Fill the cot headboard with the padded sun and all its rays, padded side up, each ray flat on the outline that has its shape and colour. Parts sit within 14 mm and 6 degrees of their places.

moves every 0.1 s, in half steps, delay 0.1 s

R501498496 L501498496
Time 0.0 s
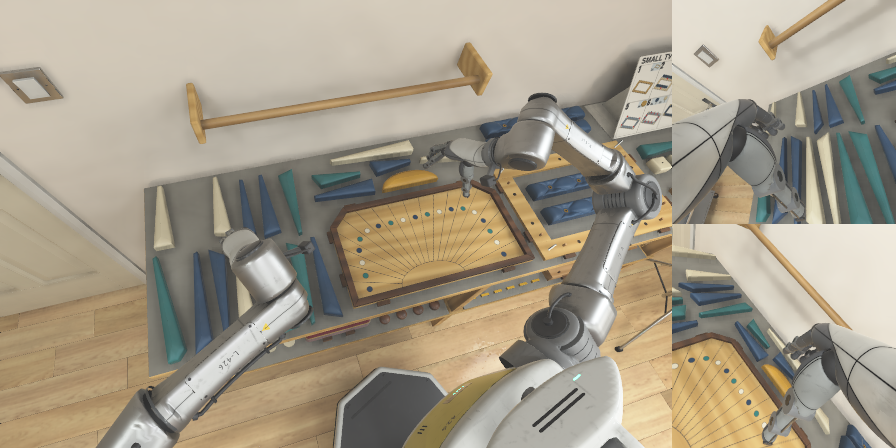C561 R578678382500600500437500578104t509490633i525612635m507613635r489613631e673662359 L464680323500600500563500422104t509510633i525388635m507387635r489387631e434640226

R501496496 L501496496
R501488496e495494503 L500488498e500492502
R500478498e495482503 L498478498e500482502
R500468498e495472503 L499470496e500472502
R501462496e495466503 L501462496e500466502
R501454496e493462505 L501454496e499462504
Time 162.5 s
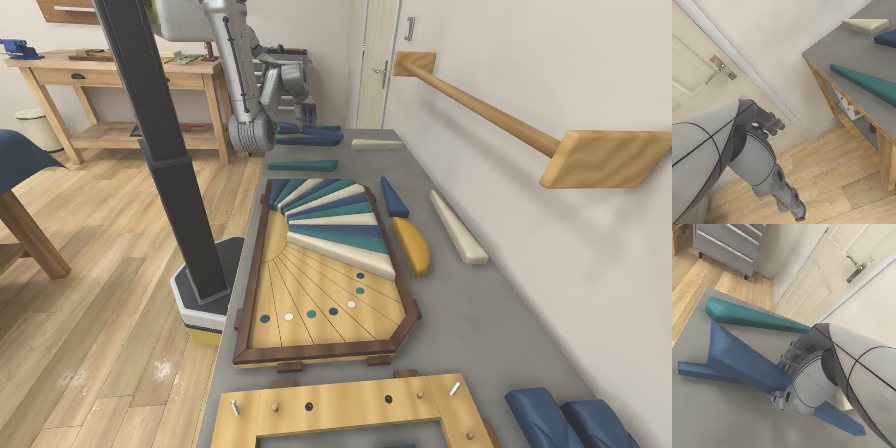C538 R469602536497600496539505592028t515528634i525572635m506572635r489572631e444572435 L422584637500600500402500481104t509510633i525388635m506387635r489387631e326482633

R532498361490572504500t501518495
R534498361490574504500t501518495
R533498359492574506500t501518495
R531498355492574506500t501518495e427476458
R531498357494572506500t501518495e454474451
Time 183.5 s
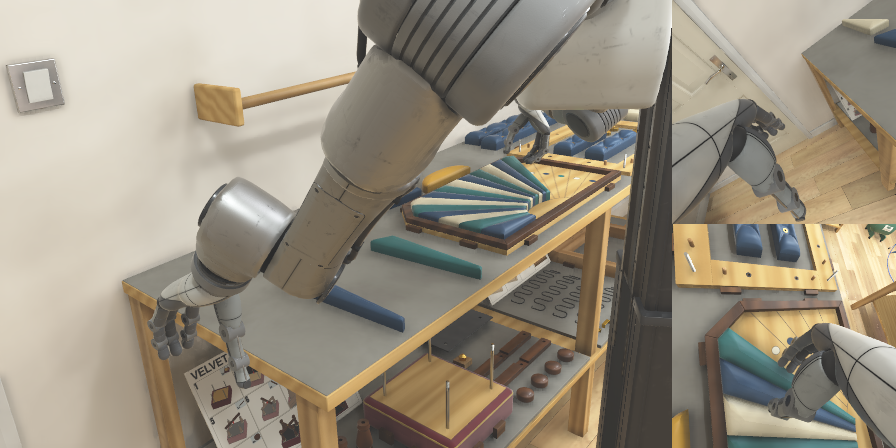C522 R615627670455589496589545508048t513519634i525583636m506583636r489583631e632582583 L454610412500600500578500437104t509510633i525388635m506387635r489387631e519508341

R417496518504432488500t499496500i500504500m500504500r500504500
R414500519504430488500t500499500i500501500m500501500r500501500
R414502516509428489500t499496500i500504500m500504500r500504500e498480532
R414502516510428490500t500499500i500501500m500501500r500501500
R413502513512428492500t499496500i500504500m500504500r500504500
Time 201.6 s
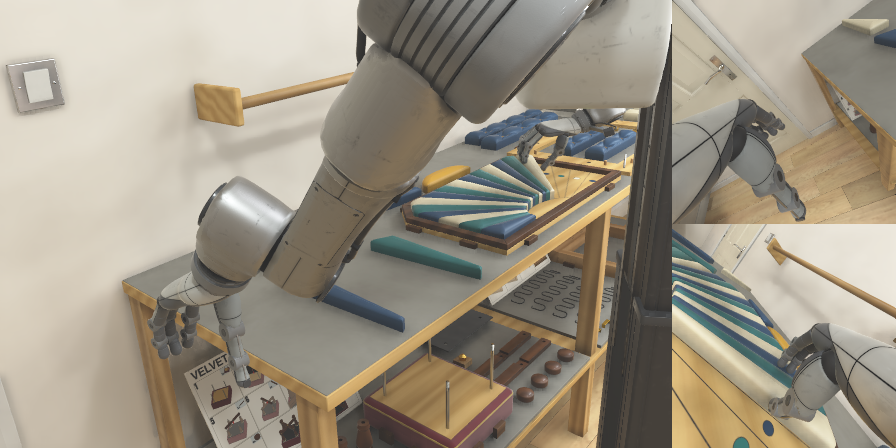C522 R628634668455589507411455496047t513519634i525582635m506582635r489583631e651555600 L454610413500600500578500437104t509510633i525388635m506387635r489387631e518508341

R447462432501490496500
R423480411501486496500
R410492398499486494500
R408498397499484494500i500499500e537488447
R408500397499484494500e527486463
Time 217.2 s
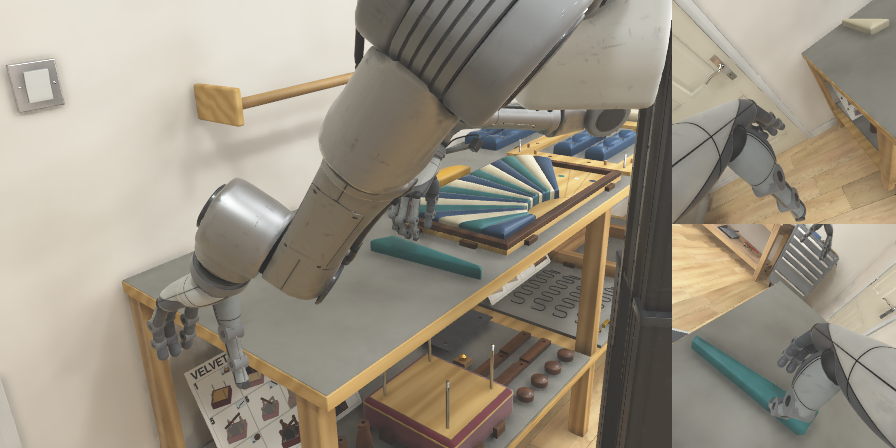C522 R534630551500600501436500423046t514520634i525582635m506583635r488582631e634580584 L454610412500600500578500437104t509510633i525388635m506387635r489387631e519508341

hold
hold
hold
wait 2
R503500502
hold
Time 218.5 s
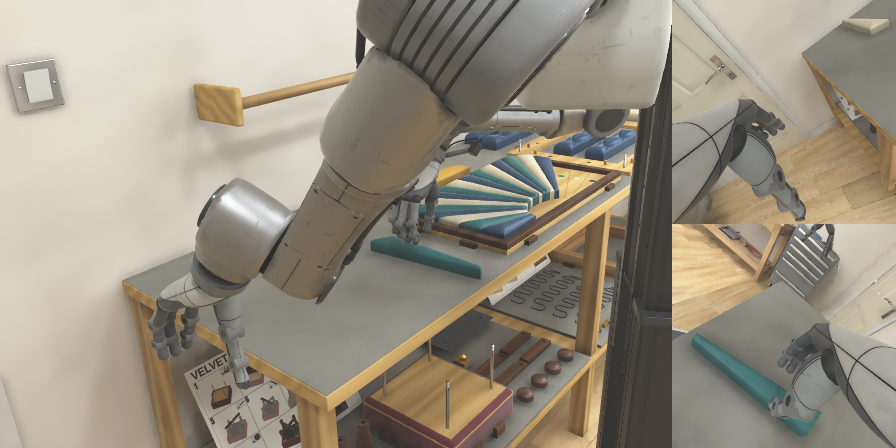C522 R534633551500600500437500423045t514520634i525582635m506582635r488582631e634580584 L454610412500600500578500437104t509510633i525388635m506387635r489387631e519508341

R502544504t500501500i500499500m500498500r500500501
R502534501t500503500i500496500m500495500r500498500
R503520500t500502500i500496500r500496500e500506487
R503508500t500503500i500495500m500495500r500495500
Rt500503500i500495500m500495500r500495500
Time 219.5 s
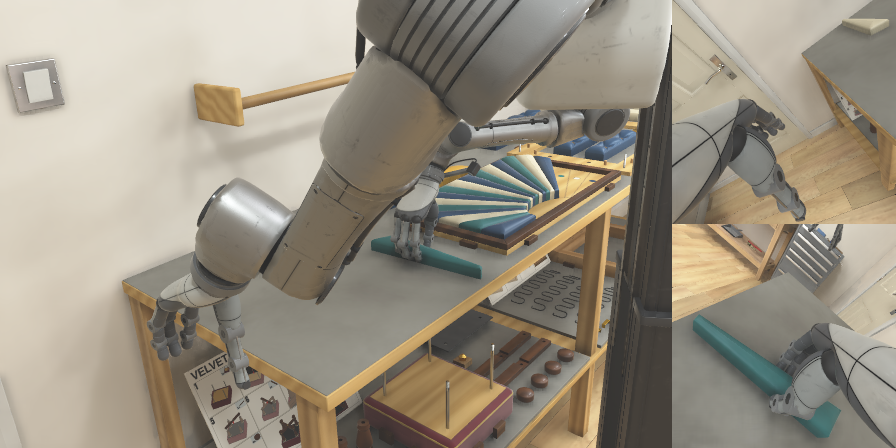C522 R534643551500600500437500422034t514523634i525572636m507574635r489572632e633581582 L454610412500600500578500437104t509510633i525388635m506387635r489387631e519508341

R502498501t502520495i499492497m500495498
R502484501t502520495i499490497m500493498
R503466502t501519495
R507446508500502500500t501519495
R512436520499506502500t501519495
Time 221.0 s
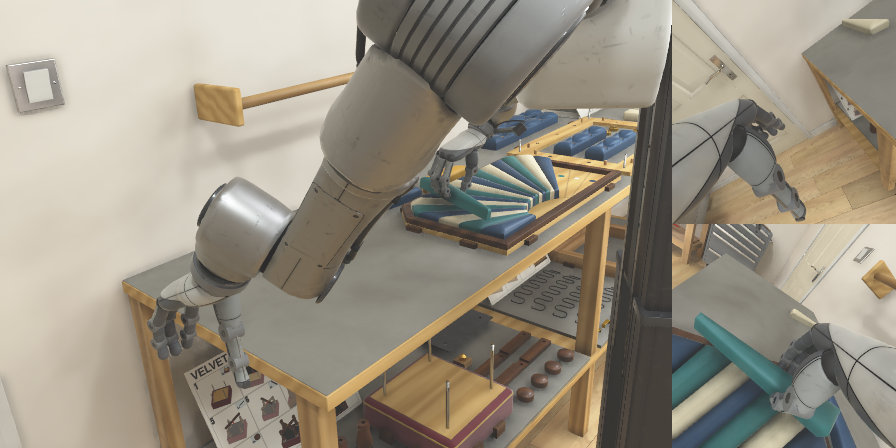C522 R562627599484599495410483459030t515526634i524572635m507572635r488572631e666550585 L454610412500600500578500437104t509510633i525388635m506387635r489387631e518508341

R602498591500528510500t501519495e539474457
R607498584501528508500t501519495e531488451
R612500578499526507500t501519495
R615500571499526507500t501519495
R618500567501524508500t501519495
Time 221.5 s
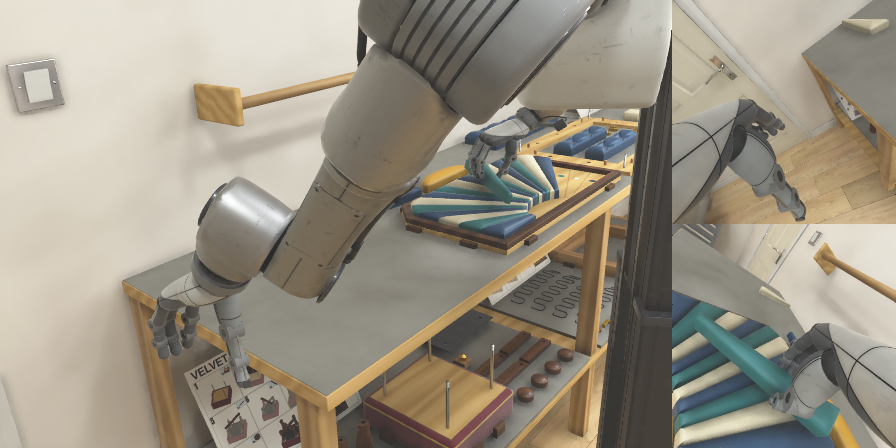C522 R589627624474597500405475484030t515526634i524572635m507572635r488572631e676544574 L454610412500600500578500437104t509510633i525388635m506387635r489387631e518508341

R620500564502524507500t501519495
R618502563501522506500t501519495
R618502563501522506500t501519495e497510495
R616502563502522507500t501519495e493510505
R611502560502522507500t501519495e490510513
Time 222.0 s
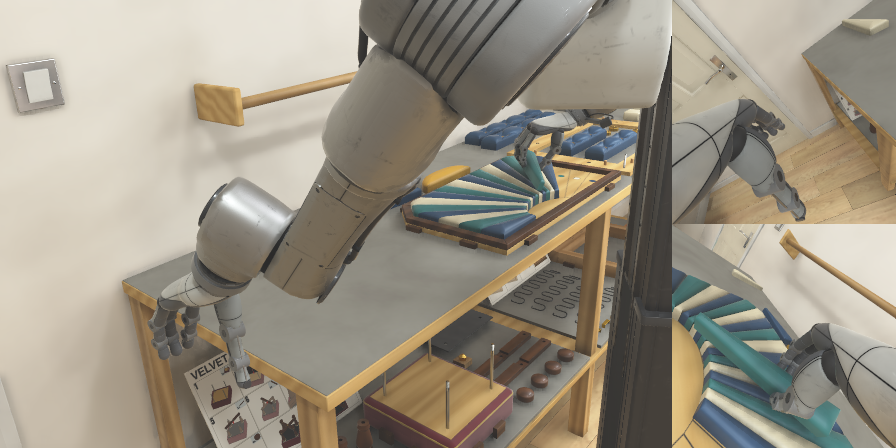C522 R620627641468594507406467504030t515526634i524572635m507572635r488572631e677547566 L454610412500600500578500437104t509510633i525388635m506387635r489387631e518508341

R594502552502520504500t501519495e488508521
R578500544503516502500t501519495
R556500532502512501500t500519495i500491498
R538502520500508500500t500519495
R518500509t500519495
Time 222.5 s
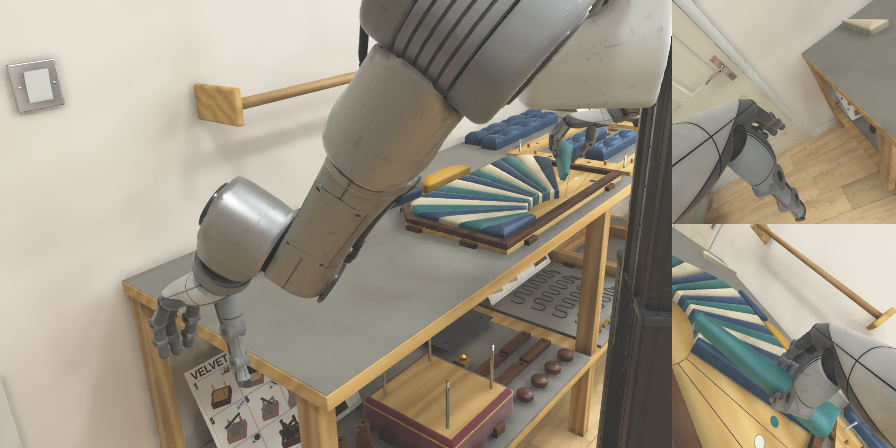C522 R644627654464592515409462519030t515526634i525572635m507572635r488572631e674549571 L454610412500600500578500437104t509510633i525388635m506387635r489387631e518508341

Rt500519495
Rt500519495
R500500500t500519495
Rt500519495
R500502500t500519495
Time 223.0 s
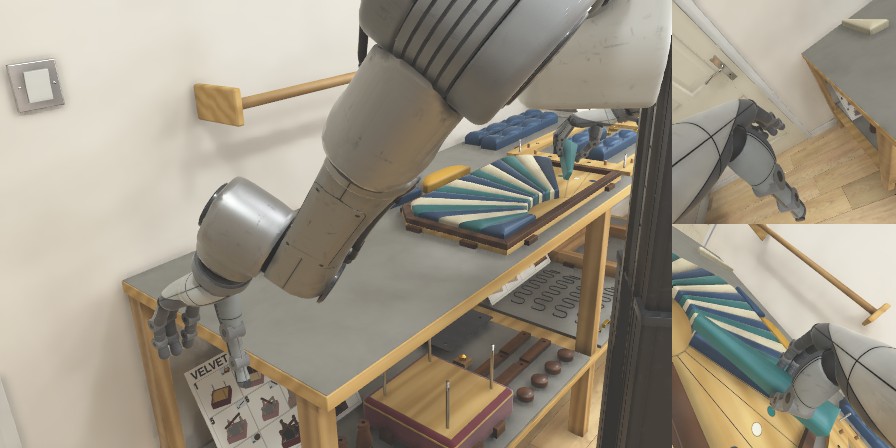C522 R646627655465592515410462520030t515526634i525572635m507572635r488573631e674549572 L454610412500600500578500437104t509510633i525388635m506387635r489387631e518508341

R497514500501500498500t500519495
R496526499501498498500t500518495m499494498
R496534499501498498500t500517496i499492499
R497536500t500516496
R499532502t500516496i499493498
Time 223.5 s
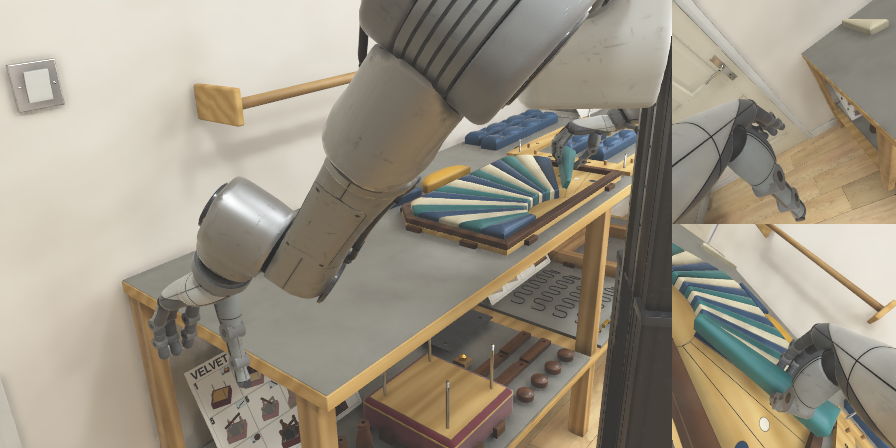C522 R645633655466593516409463519030t515526634i525572636m506572635r488572631e671552573 L454610412500600500578500437104t509510633i525388635m506387635r489387631e518508341

R500526503t500512497i499495498m500496499r500498499
R500516503t500504500i500498500m500499500r500499500
R500508503t500499500i500500501m500501500r500501500
Ri500501500
Rm500501500r500501500
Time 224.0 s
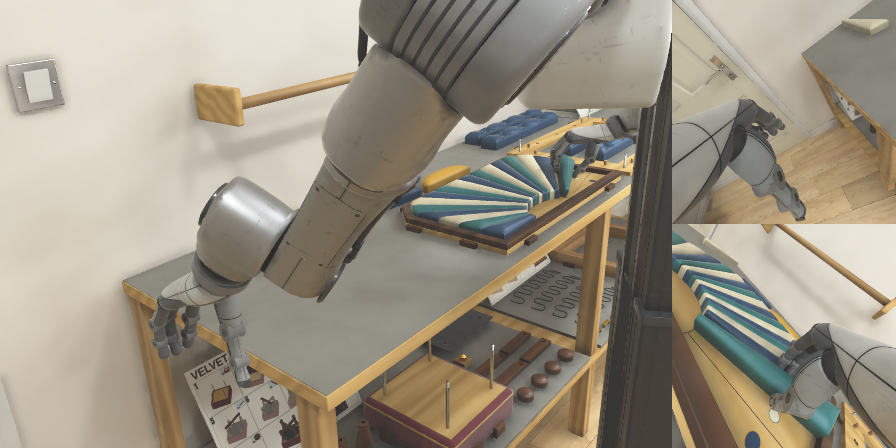C522 R645638656466593516409463519033t514524634i525573636m506574636r488573631e667556576 L454610412500600500578500437104t509510633i525388635m506387635r489387631e518508341

R504498498500500503500t500499500i500501500m500501500r500501500
R504498498502500507500t500498500i500503500m500503500r500503500
R503496500503500510500t499494500i500508500m500507500r500508500
R503496500504500511500t499496500
R502496501503500510500t500498500i500504500
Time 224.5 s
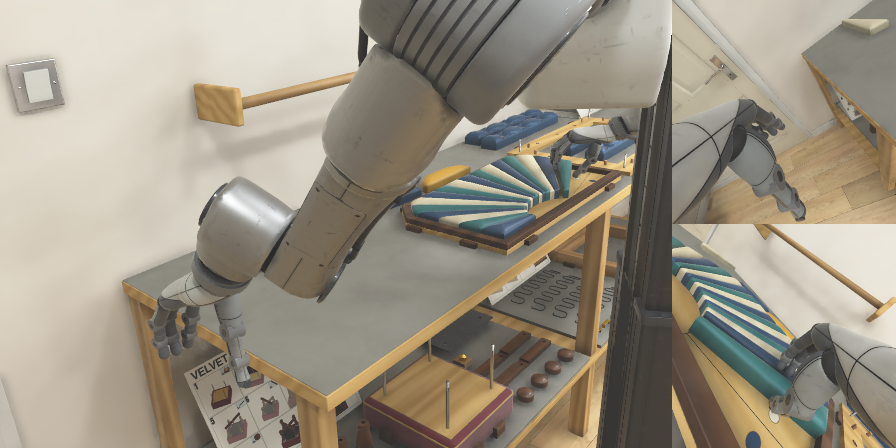C522 R646637656461591517411458519042t514521634i525579636m506579636r488579631e666557577 L454610412500600500578500437104t509510633i525388635m506387635r489387631e518508341

R498498503503500510500
R492498507
R491500508
R491498508
R492498507
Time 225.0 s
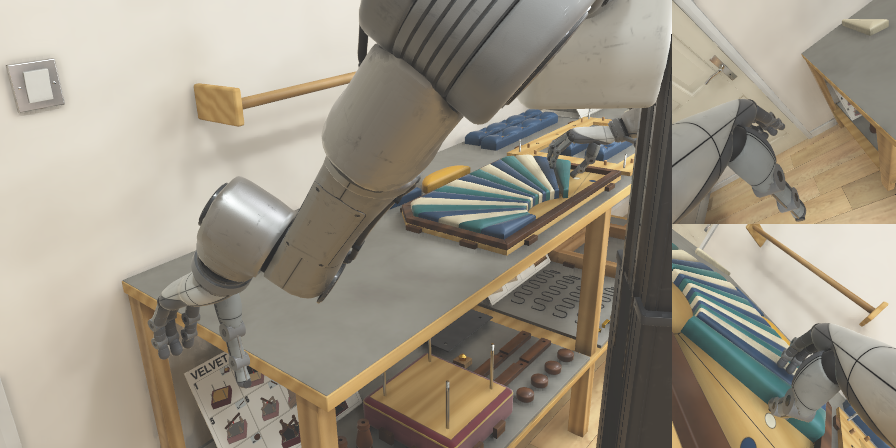C522 R644637657456588519413453518045t513520634i525581636m506581636r488582631e663558580 L454610412500600500578500437104t509510633i525388635m506387635r489387631e518508341

hold
R499500502
hold
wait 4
R500498497
hold
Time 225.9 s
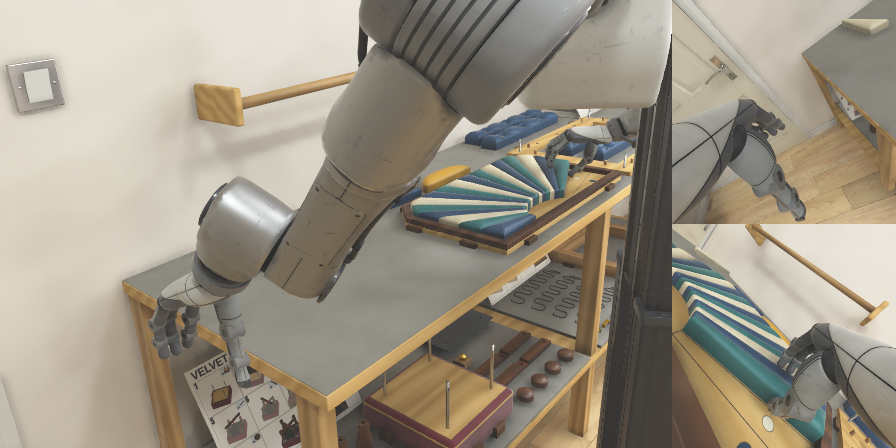C522 R643637658456588519413453518045t513520634i525581636m506581636r488582631e663558581 L454610412500600500578500437104t509510633i525388635m506387635r489387631e518508341

hold
hold
R500484500
R500468497e526480480
R486454489498498499500
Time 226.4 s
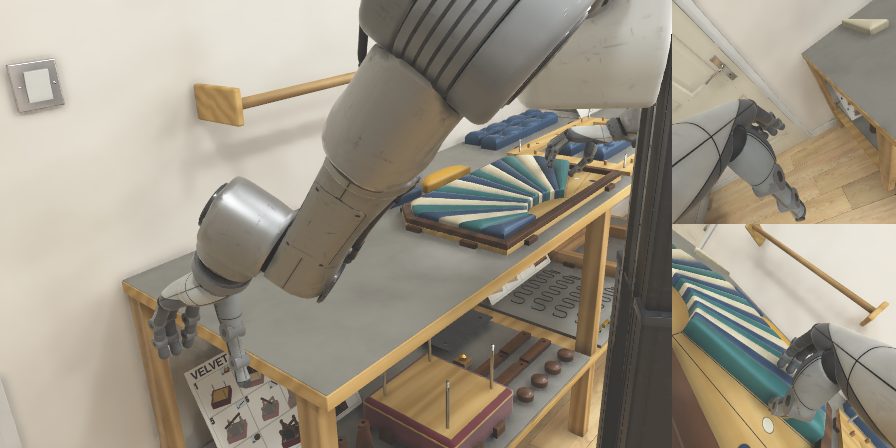C522 R643636658457588519413453518046t513520634i525581636m506581636r488582631e664558579 L454610412500600500578500437104t509510633i525388635m506387635r489387631e518508341

R463452476500494497500
R429464461498490496500
R400482449497486495500i500501500m500501500r500501500
R383494445498484493500e518488468
R377500443498484493500e514488483
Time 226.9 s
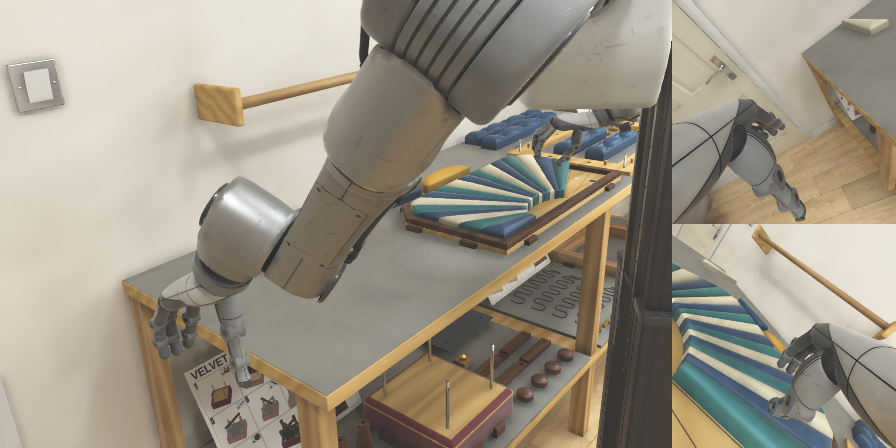C522 R629627650459590514410458513046t513520634i525581636m506581636r488582631e673552568 L455610412500600500578500437104t509510633i525388635m506387635r489387631e518508341

R378500442498482493500e508490496
R378500442498482493500t500499500e503492510
R378500442499484494500e497490523
R378502442499484494500i500501500m500501500r500501500
R377502443498482493500
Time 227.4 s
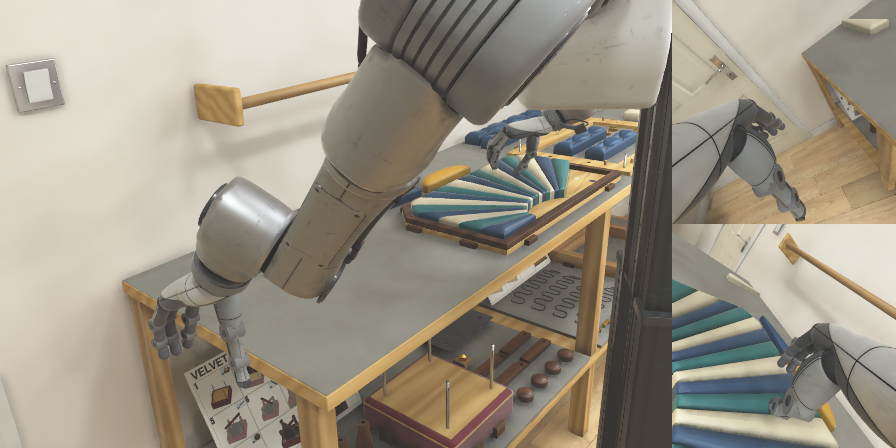C522 R597627635465593507406465500047t513519634i525582636m506582636r488583631e675549568 L454610412500600500578500437104t509510633i525388635m506387635r489387631e518508341

R377502443499482492500
R378500442499482492500
R378500442501484493500t500499500
R378500442501484493500
R378500442501482493500
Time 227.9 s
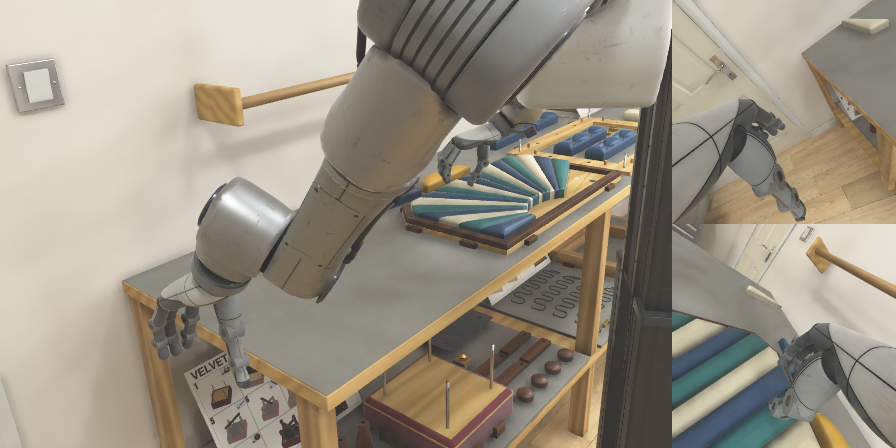C522 R564628619472596501405472485048t513519634i525583636m506583636r488583631e668548585 L454610412500600500578500437104t509510633i525388635m506387635r489387631e518508341

R378500442501482493500e425574524
R378500442501484493500e413584513
R379500440501484493500e403580513
R379500440502484494500e392572517
R382500443503484492500e387564517
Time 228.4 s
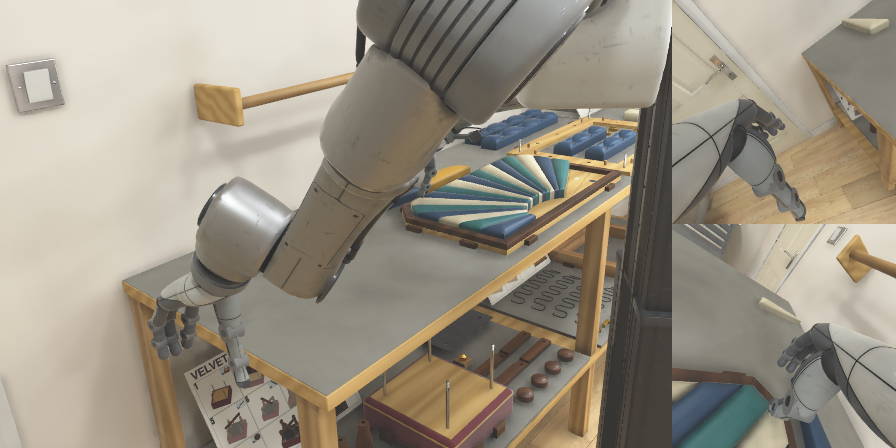C522 R531629603480598497407480470049t513518634i525583636m506583636r488584631e646566593 L454610412500600500578500437104t509510633i525388635m506387635r489387631e518508341

R381500441502484491500e377558517
R379498443501484493500e369548514
R379500443502484494500e366540509
R381500441502482494500e362530503
R381500441503482492500e356524498
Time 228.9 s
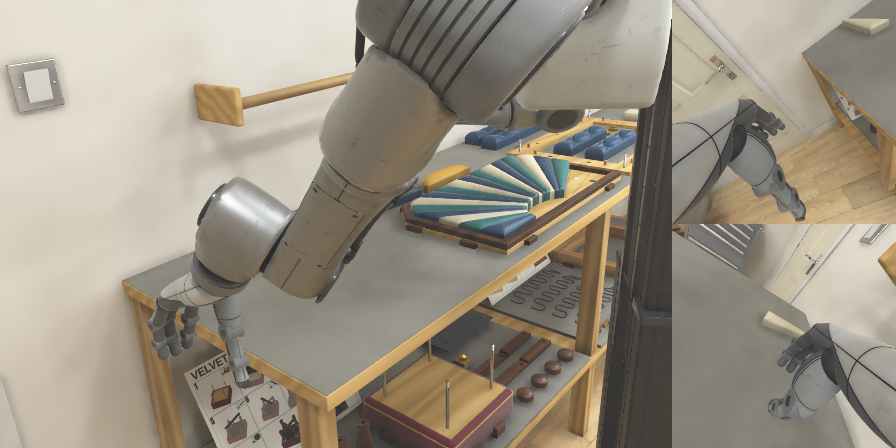C522 R499629588488599496411488456049t513518634i525583636m506583636r488584631e613580597 L454610412500600500578500437104t509510633i525388635m506387635r489387631e519508341

R381498441503484492500
R381498441502484494500
R382498443502484494500
R388500445504484495500
R404498450504488495500
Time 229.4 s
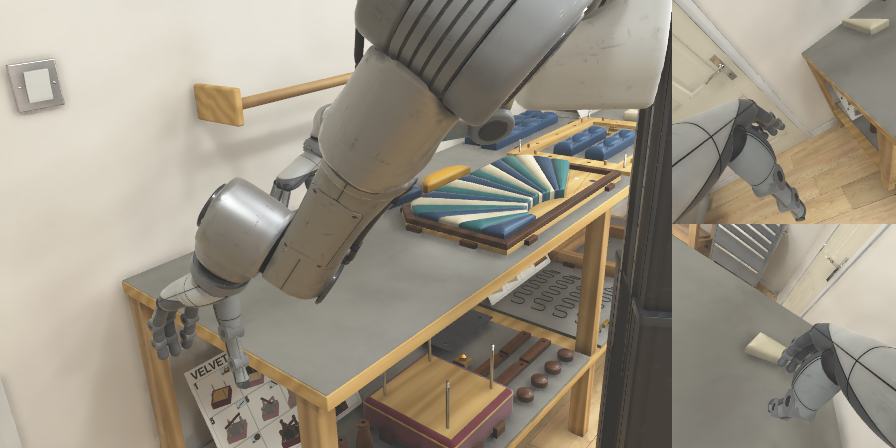C522 R466630572496600497418496442049t513518634i525583636m506583636r488584631e574583595 L454610412500600500578500437104t509510633i525388635m506387635r489387631e519508341

R423498459502490497500
R445498472501492498500
R462498483502494501500
R483498492502498501500
hold
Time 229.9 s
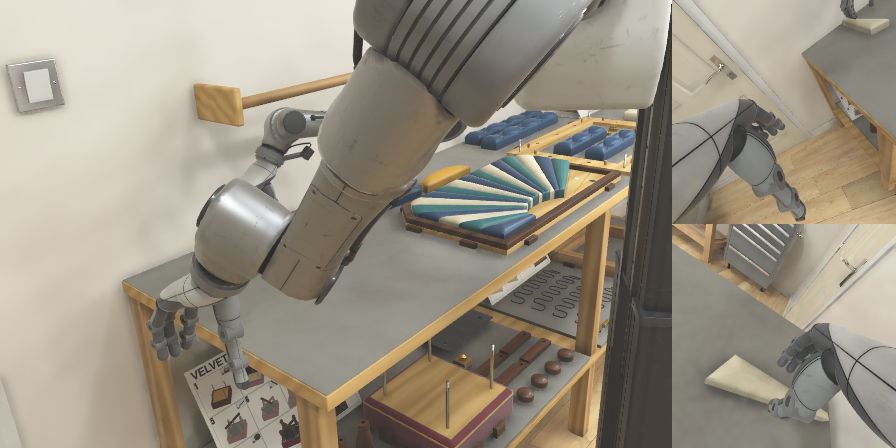C522 R447631563500600500424500435049t513518634i525583636m506583636r488584631e551578589 L454610412500600500578500437104t509510633i525388635m506387635r489387631e519508341

hold
hold
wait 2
R503498502
hold
hold
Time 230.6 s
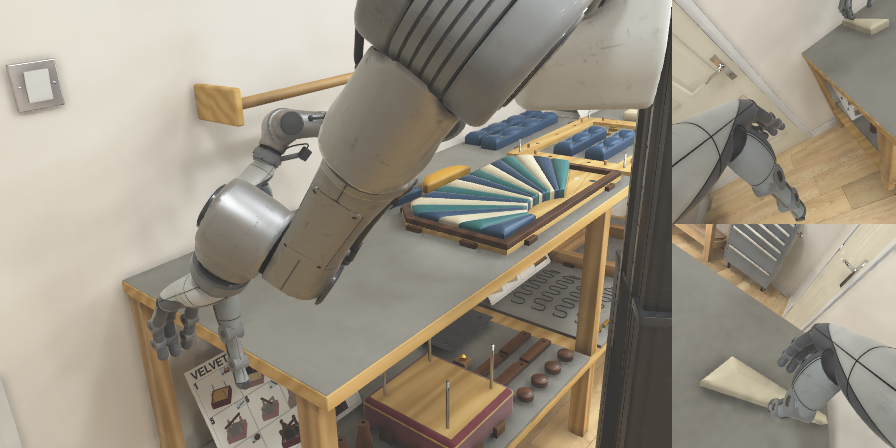C522 R446630562500600500424500435049t513518634i525583636m506583636r488584631e550578589 L454610412500600500578500437104t509510633i525388635m506387635r489387631e519508341

hold
R504512501t500501500
R504524501498498499500t500502500i500497500m500498500r500498500
R504536501t500503500r500497500
R503540500t501508499i500495499m500497499r500493500
R504540498t500502500i500497500m500497500r500498500
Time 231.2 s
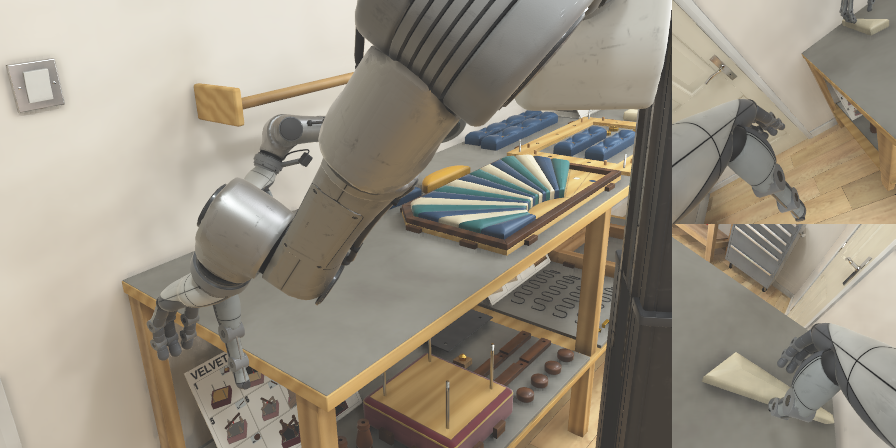C522 R446635563501600500425500434045t514520634i525581636m506582636r488582631e550578588 L454610412500600500578500437104t509510633i525388635m506387635r489387631e519508341

R503532500t501504500i500495500m500495500r500496500
R502518501t500503500i500495500m500495500r500495500
R502506501i500494500m500495500
Rt500499500i500499500m500495500r500495500
Rt500503500i500498500m500499500r500499500
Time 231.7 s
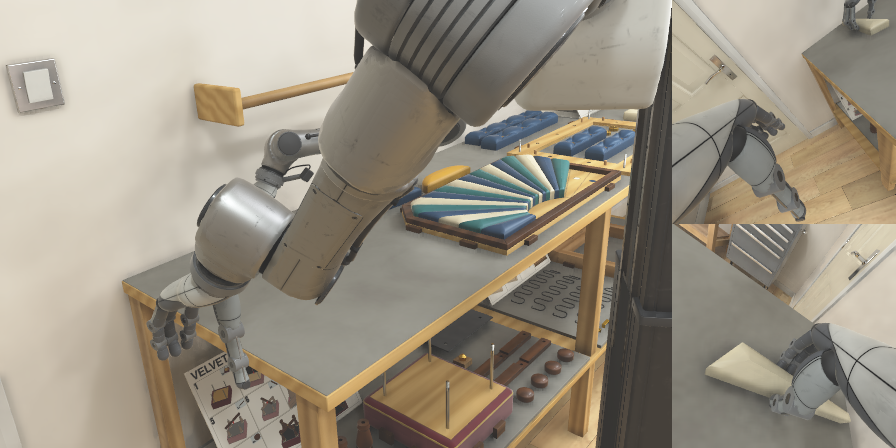C522 R446642562501600499425500434036t514524634i525575636m506576635r488575632e550579585 L454610412500600500578500437104t509510633i525388635m506387635r489387631e519508341

Rt501511498i499495498m500499499r500498499
R503500502t502519496i499491498m500498499r500498499
Rt502520495i499490497m500496498
Rt502520495i499489497m500495498
R503498500t502519495
R503486500t501519496m500495499
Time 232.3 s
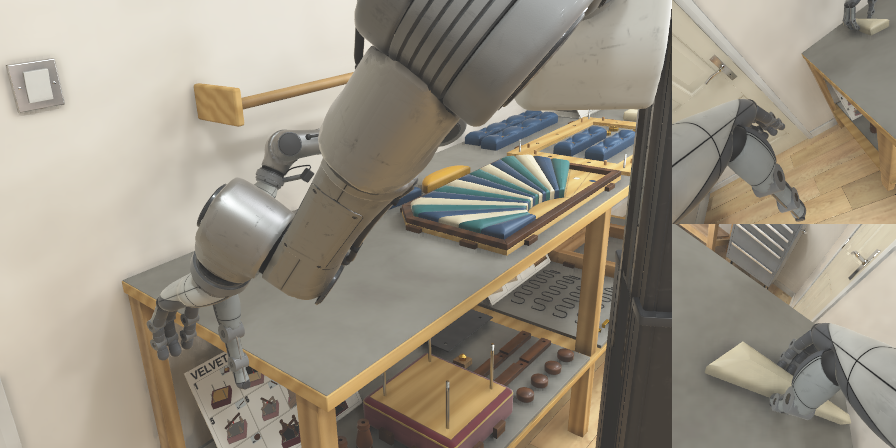C522 R447643562501600500425500434033t514525634i525574635m506575635r488574631e550580585 L454610412500600500578500437104t509510633i525388635m506387635r489387631e519508341

R502470501t501519496
R503454502t501519496
R503444502t501519495
R503448500t501519495
R502462501t501519495e496496502
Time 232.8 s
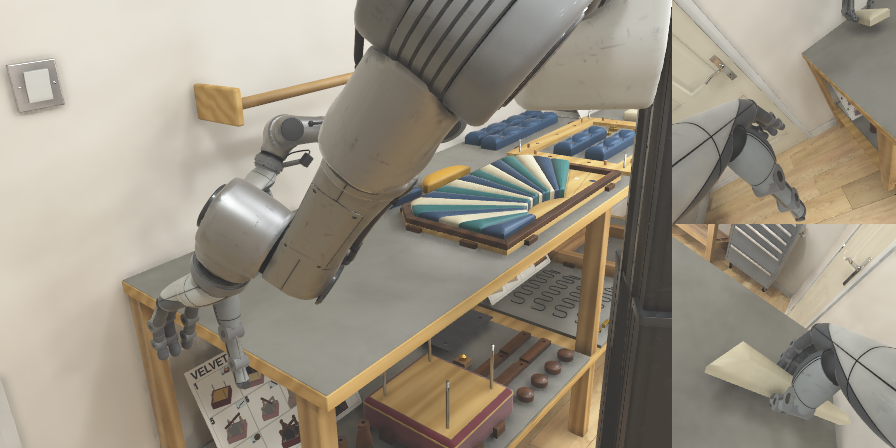C522 R447633562500600500425500434033t514525634i525574635m506574635r488574631e551578588 L454610412500600500578500437104t509510633i525388635m506387635r489387631e519508341

R502480501t501519495
R502492501t501519495
Rt501519495
Rt501519495
Rt501519495 B500500499
Rt501519495 B498497492
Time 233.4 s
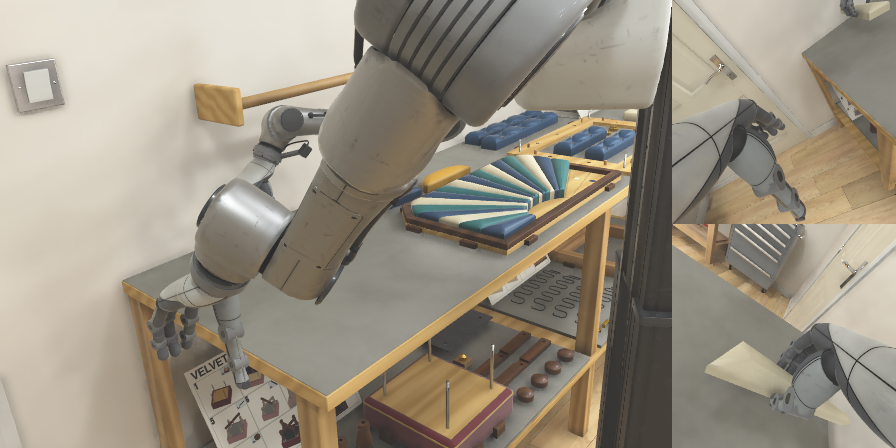C522 R447629562501600500425500434033t514525634i525574635m506574635r488574631e551578589 L454610412500600500578500437104t509510633i525388635m506387635r489387631e519508341

Rt501519495 B494492480
R505498504499500502500t501519495 B490487465
Rt501519495 B487482452
Rt501519495 B483477441
Rt501519495 B481475433
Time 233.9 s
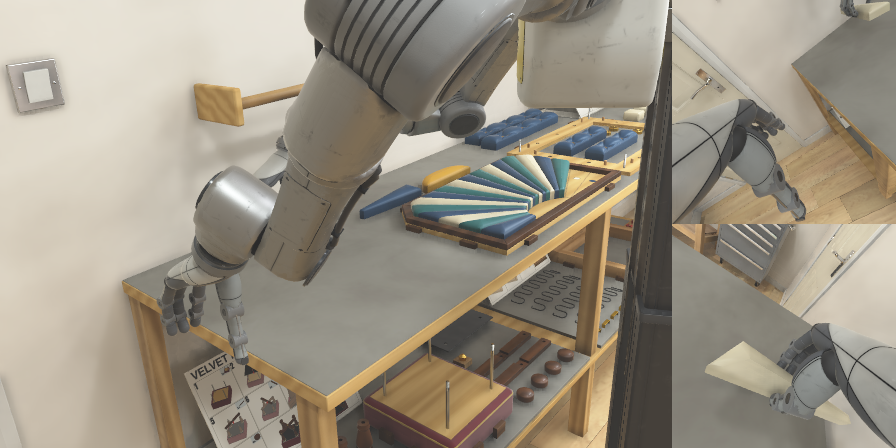C522 R460629580500600500419500442033t514525634i525574635m506574635r488574631e567578597 L453610430500600501571500430104t509510633i525388635m506387635r489387631e511508353

Rt501519495 B479473427
Rt501519495 B479473426
Rt501519495 B479473427
Rt501519495 B480475431
Rt501519495 B482477439
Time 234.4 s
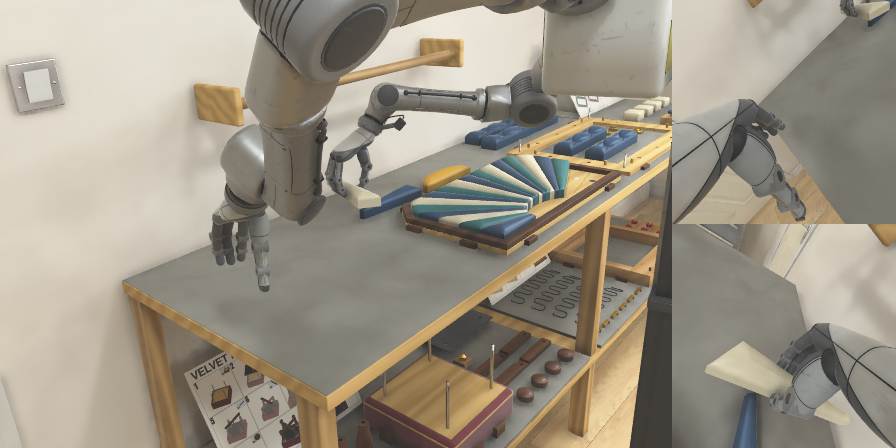C522 R505629622500600499406500465033t514525634i525574635m506574635r488574631e612578610 L459610478500600500551500414104t509510633i525388635m506387635r489387631e495508389

Rt501519495 B486481449
Rt501519495 B490486462
Rt501519495 B494491477
Rt501519495
Rt501519495
